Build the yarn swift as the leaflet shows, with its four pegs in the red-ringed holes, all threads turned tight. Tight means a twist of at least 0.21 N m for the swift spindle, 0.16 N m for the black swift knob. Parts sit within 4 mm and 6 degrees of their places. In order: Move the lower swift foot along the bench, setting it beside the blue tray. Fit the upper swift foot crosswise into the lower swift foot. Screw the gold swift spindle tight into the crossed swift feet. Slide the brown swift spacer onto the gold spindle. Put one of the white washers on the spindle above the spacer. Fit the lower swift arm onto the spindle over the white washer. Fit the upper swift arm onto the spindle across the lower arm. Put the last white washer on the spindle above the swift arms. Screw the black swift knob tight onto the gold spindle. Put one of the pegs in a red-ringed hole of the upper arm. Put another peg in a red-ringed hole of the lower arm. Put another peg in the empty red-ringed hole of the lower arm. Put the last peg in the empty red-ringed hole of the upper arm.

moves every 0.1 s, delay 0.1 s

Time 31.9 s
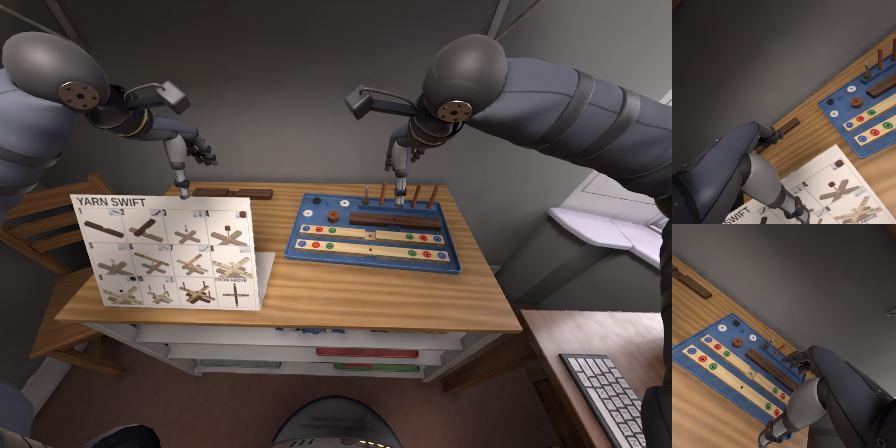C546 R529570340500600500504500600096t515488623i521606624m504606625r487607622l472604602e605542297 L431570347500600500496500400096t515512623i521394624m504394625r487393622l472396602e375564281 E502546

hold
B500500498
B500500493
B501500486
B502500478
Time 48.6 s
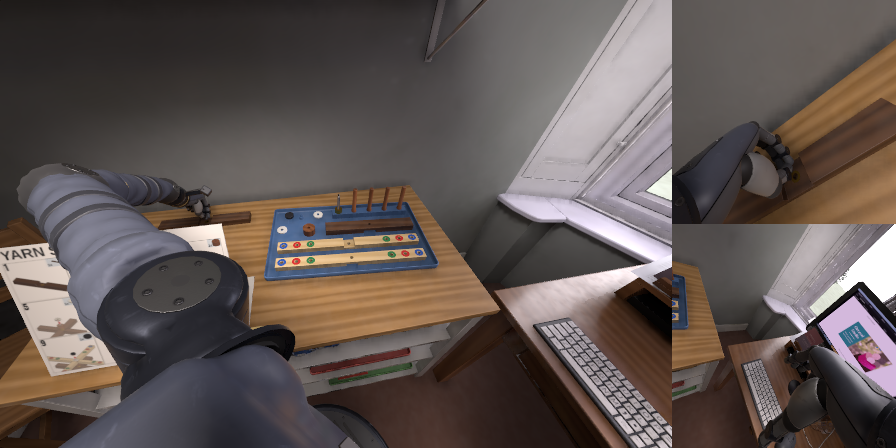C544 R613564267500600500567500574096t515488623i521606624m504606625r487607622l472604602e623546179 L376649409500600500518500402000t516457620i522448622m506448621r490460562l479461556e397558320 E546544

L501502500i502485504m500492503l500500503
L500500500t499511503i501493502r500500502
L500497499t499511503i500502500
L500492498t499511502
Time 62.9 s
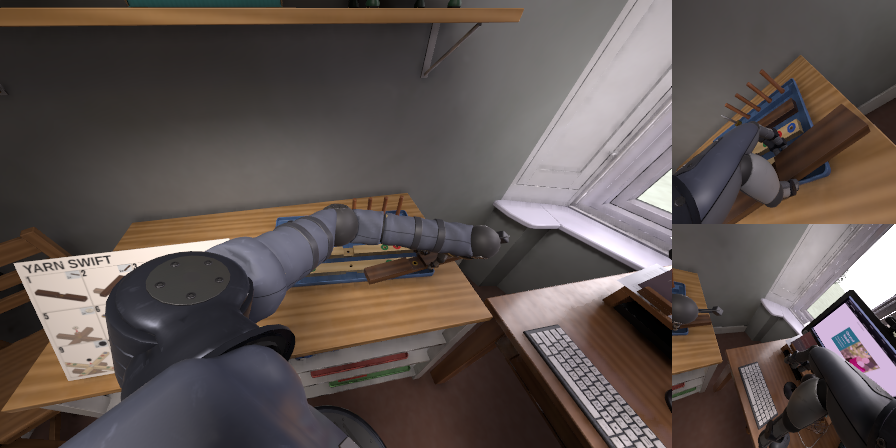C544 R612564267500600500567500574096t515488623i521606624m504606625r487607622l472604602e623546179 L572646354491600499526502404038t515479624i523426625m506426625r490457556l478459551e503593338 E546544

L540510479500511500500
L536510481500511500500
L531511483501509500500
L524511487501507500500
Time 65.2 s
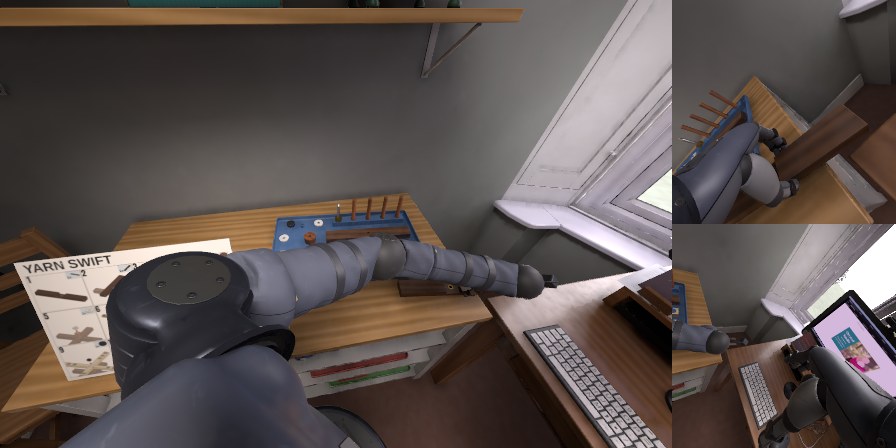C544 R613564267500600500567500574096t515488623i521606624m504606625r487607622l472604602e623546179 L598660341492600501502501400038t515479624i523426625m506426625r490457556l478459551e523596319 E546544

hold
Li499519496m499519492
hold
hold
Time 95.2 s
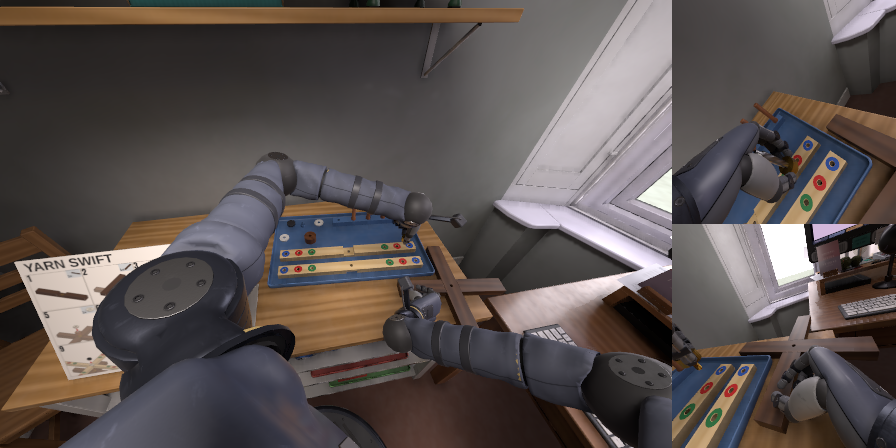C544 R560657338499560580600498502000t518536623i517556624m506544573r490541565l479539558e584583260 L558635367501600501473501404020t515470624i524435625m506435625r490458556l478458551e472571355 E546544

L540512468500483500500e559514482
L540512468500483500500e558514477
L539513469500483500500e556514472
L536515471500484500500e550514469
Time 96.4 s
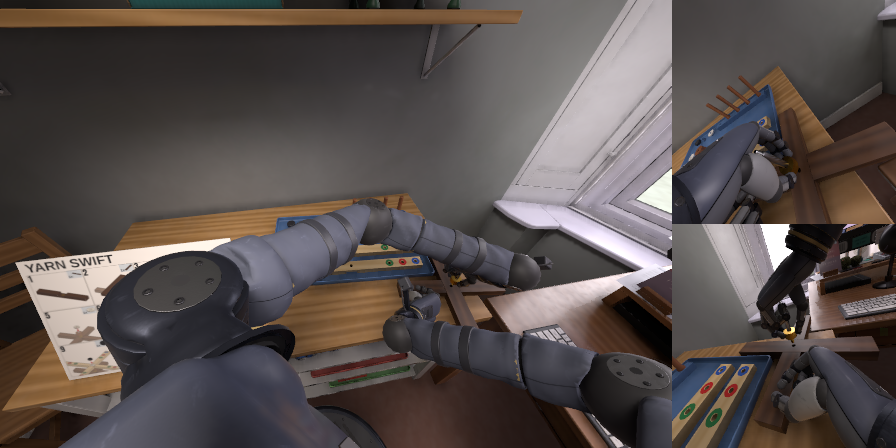C544 R560657338499560580600498502000t519535623i517556624m506544573r490541565l479539558e584584260 L589649341501600502520501402020t515470624i524435625m506435625r490458556l478458551e517584333 E546544

L500504502500500501500
L501507502500500502500
L501509501
L501509501
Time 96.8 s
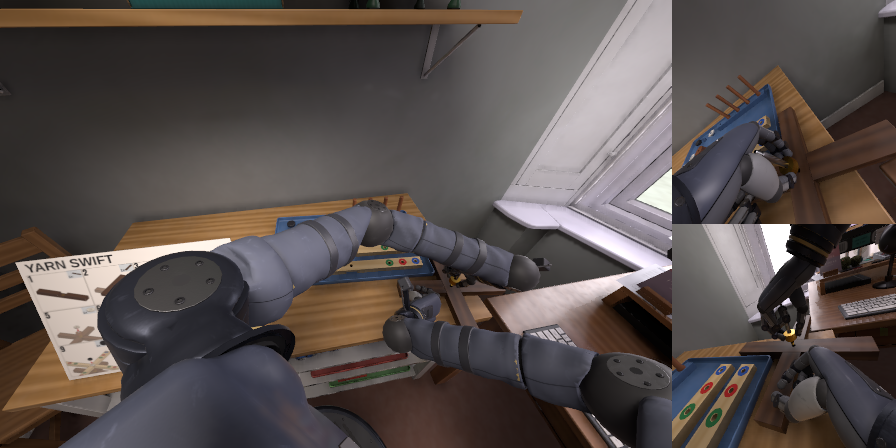C544 R560657338499560580600498502000t519535623i517556624m506544573r490541565l479539558e584584260 L590650341500600502520502402020t515470624i524435625m506435625r490458556l478458551e518585332 E546544

L500510502
L500509502
L501507501
L501505501
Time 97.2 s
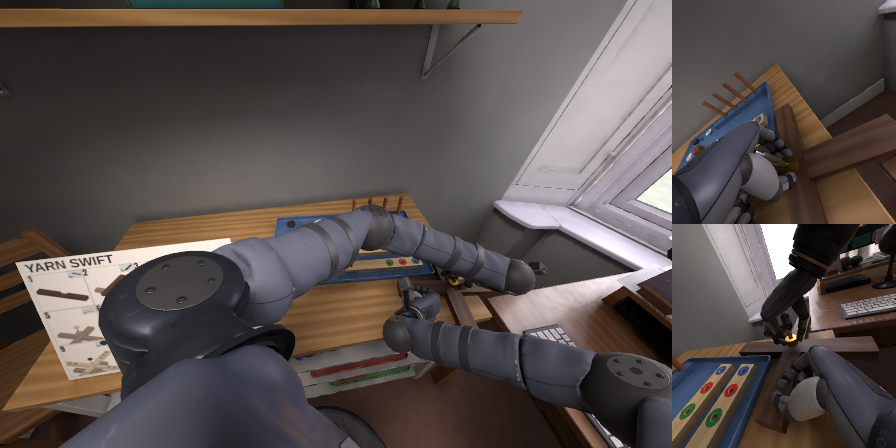C544 R560657338499560580600498502000t519535623i517556624m506544573r490541565l479539558e584584260 L589654341499600502520502402020t515470624i524435625m506435625r490458556l478458551e518586331 E546544

hold
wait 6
L502501502
hold
hold
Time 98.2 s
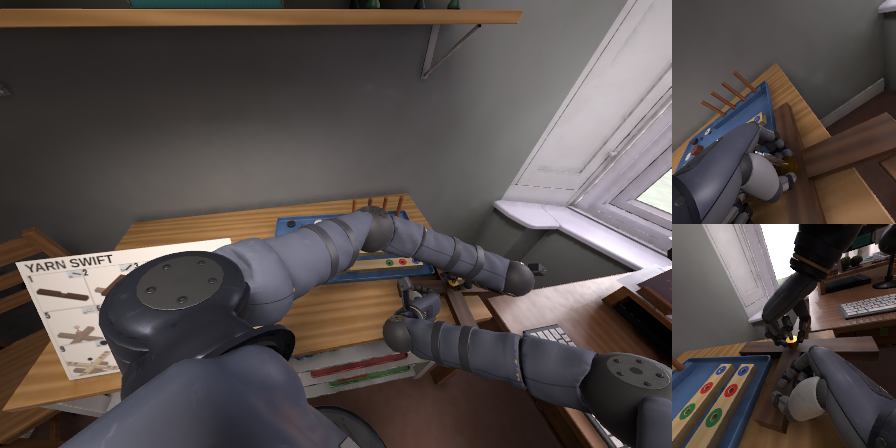C544 R560657338499560580600498502000t519535623i517556624m506544573r490541565l479539558e584584260 L590655341499600502520502402020t514470624i523435625m506435625r490458556l478458551e518587331 E546544

L501501502499502500500t503475491r500499499
L501501503498507500500t502477492i498512496m499513495
L501501503498523500500
L501501503499539500500t502479493i499511497m500512495e472489526
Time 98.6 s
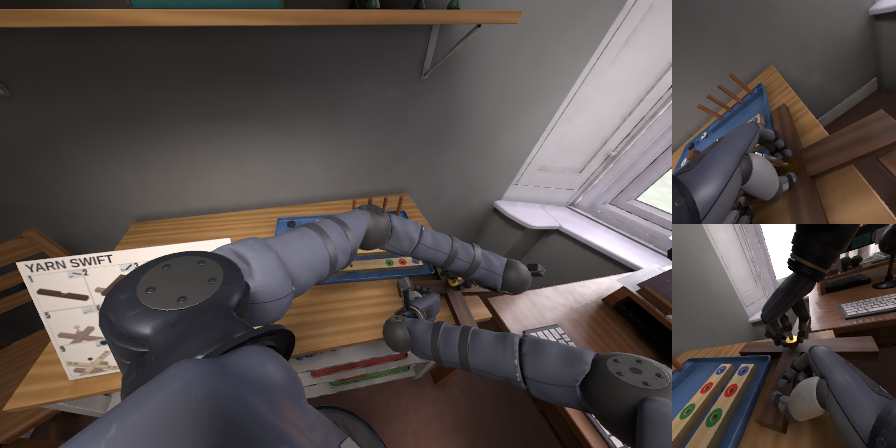C544 R560657338499560580600498502000t519535623i517556624m506544573r490541565l479539558e584584261 L590655341500600500512500401020t514470624i523435625m506436625r490457556l478458551e517587332 E546544

L501502503499548500500i499510497m501511495
L501502502500550500500t502479493e466487526
L501502502500550499500t503479493i499508497m500509496
L501502502499550500500t502480493e470486519
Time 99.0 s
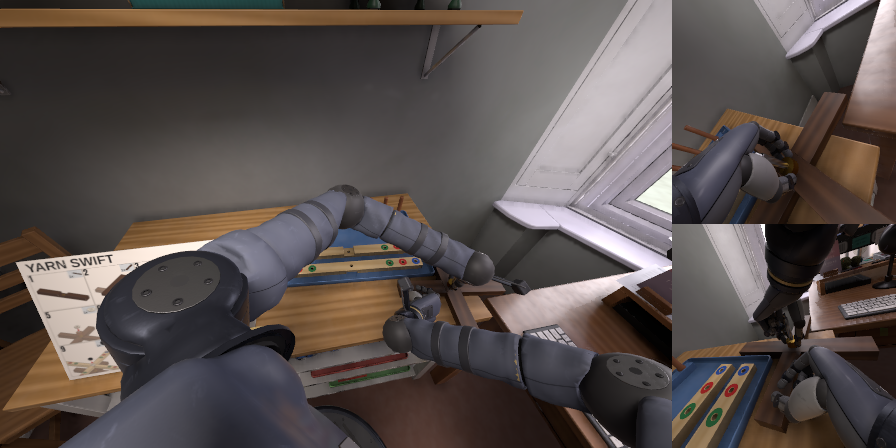C544 R561657338499560580600498502000t518535623i517556624m506544573r490541565l479539558e584584260 L590655342500600501446500416020t514471624i524436625m507436625r490457556l478458551e505582343 E546544

L501502501499550500500t503480494
L501502501499549500500t502479493e485478511
L501502501499540499500t502477493i498509498m499510496
L501501501499530499500i498510497
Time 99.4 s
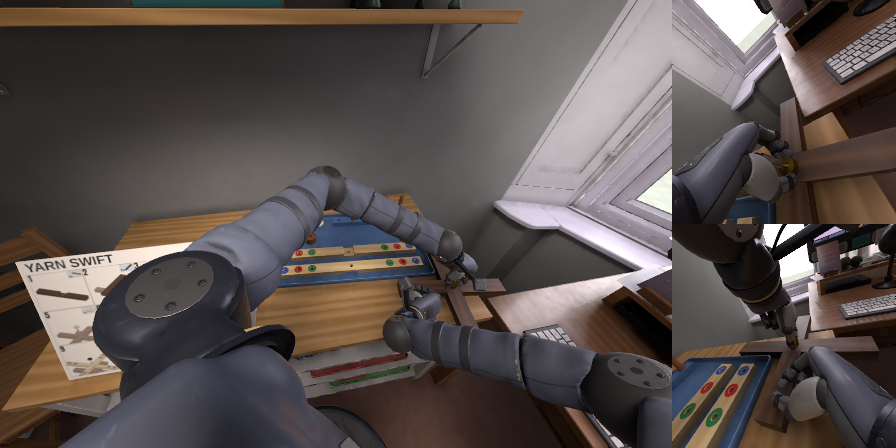C544 R561657338499560580600498502000t518535623i517556624m506544573r490541565l479539558e585583260 L590654341499600500404499472020t515471624i524436624m506436624r490457556l478458551e495575349 E546544

L501501502500525500500t503476492m500511496
L502502502500524500500t502478493
L502501502500524500500m500510496
L502501501500525500500e497523497
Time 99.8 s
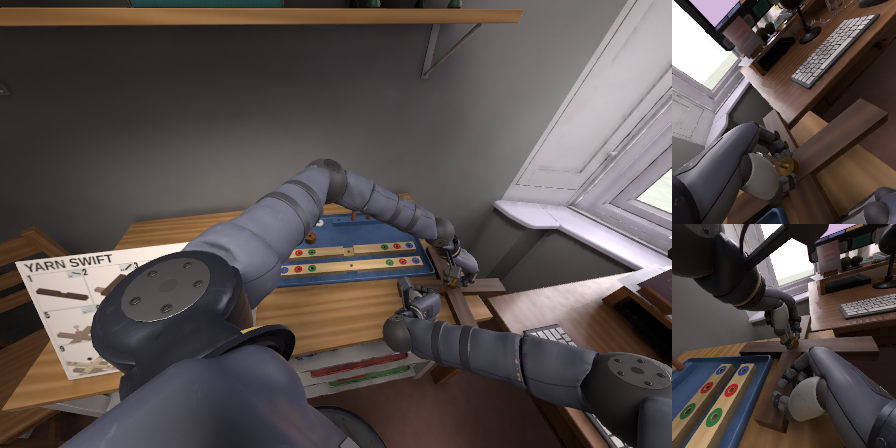C544 R560657338499560580600498502000t518535623i517556624m506544573r490541565l479539558e584583260 L590654342500600500400500509020t515471624i523436625m506437625r490457556l478458551e495571350 E546544

L502501501500526500500t501479493i499509497m499509496e497531494
L502501501499527499500e502535490
L502501502499534500500e514532484
L501501501499540500500i498508498m500508497
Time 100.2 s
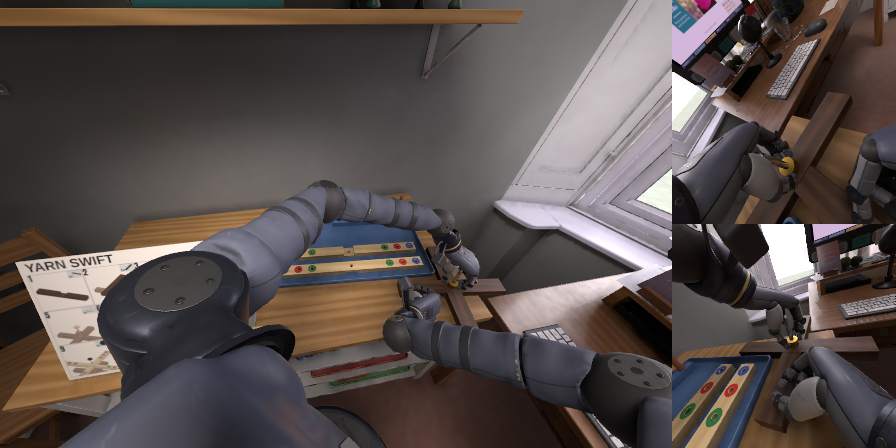C544 R561657338499560580600498502000t518535623i517556624m506544573r490541565l479539558e585583260 L590655342500600500411500546020t516472624i524436625m506437624r490457556l478458551e494583348 E546544

L501501500499530500500
hold
L501501501500503500500
Lt499480493i499509497
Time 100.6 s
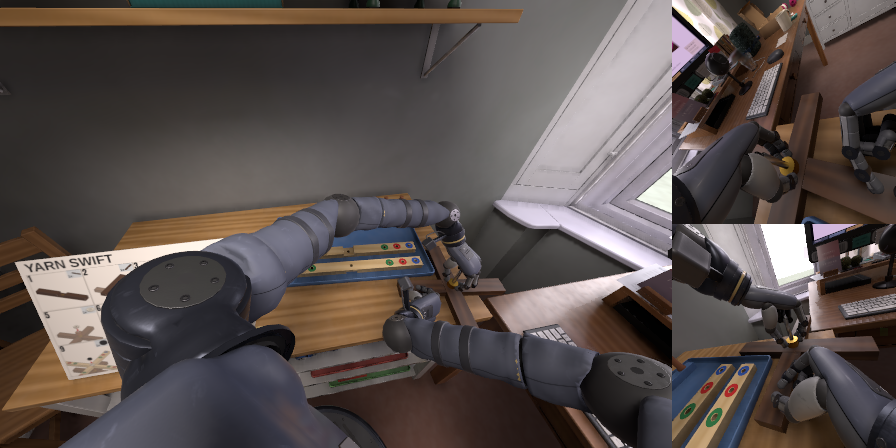C544 R560657338499560580600498502000t518535623i517556624m506544573r490541565l479539558e584583260 L589654342501600500432500573020t516471624i523435625m506437625r490457556l478458551e502588342 E546544

hold
Lt499483495i499508498m500507497
L501502500499499501500t499493498i499503499m500503499
L501502501500497501500t500501500i500499500m500499500
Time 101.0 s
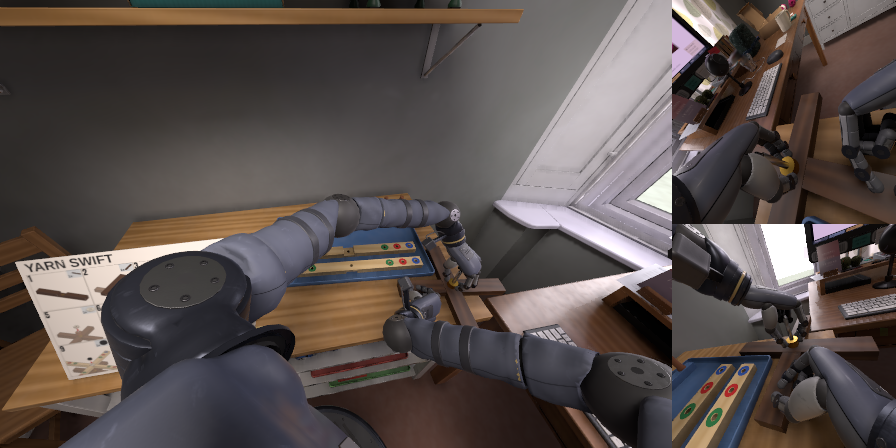C544 R560657338499560580600498502000t518535623i517556624m506544573r490541565l479539558e584583260 L590654342501600500432500573020t516472624i524436625m506437625r490457556l478458551e502588342 E546544

L501502501500496501500t500501500i500498500m500498500
L501502501500495501500t500502500i500496500m500497500
L500502501500484501500t500503500i500495500m500496500
L500502501500469500500t499504499m500494500r500502504l500501503
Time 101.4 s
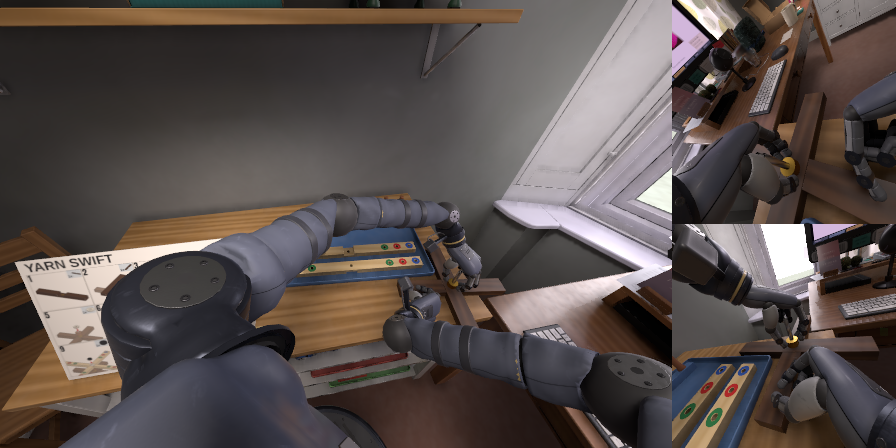C544 R560657338499560580600499502000t518535623i517556624m506544573r490541565l479539558e584583260 L590654342500600500426500568027t516475624i524433625m506434625r490457556l478458551e501588343 E546544

L499502502499463500500t499503499e475488515
L500501502499465500500t499501500i500499500r500502507l501502506
L501501501500469500500e489489507
L501502500500470500500i500499500r500500504l500500503
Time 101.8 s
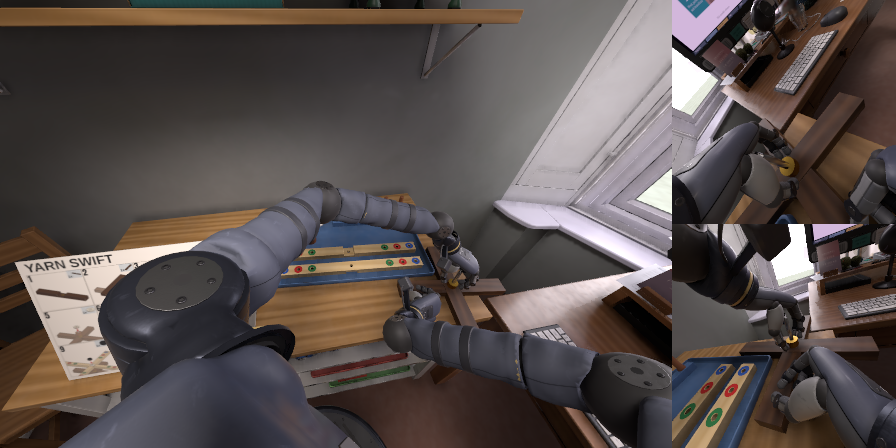C544 R560657338499560580600498502000t518535623i517556624m506544573r490541565l479539558e584583260 L590655342500600501403500523034t515478624i524429625m506429625r490459561l478460556e492584348 E546544

L500502501499469500500r500500502l500500502
L501501502499469500500r500500502l500500502
L501501502500468500500r500500502
L502501501500462500500
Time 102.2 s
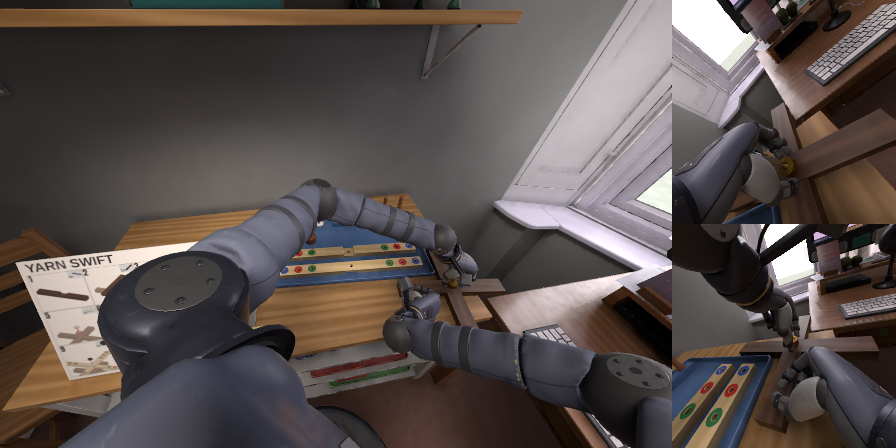C544 R560657338499560580600498502000t518535623i517556624m506544573r490541565l479539558e584584260 L590655341500600500402500479034t515478624i524429625m506429625r490459565l478461559e490583349 E546544

L501501502500454500500
L501501502500451500500
L501501502500450500500e530513482
L501502502500450500500
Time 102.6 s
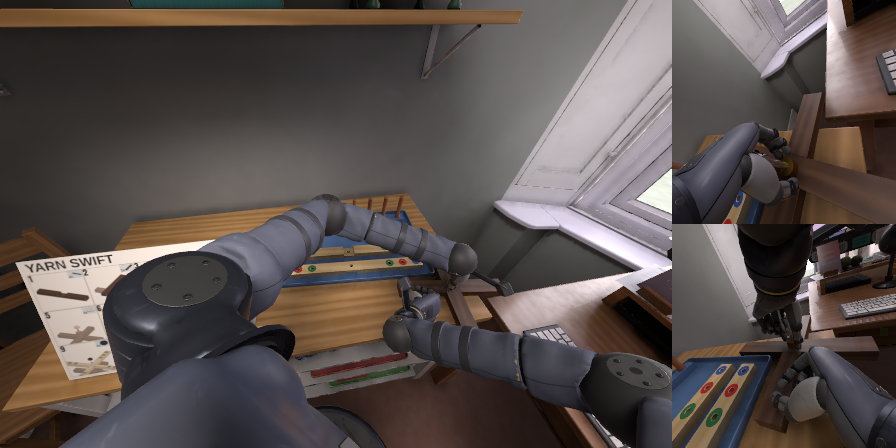C544 R560657338499560580600498502000t518535623i517556624m506544573r490541565l479539558e584584260 L590655341500600500436500423034t515478624i524429625m506429625r490459566l478461559e495590345 E546544

L502502502500450501500
L501502502500450501500e540508469
L500502501500450501500t500497500i500502500m501502500
L500502501500450501500t500495500i500509500m501504500
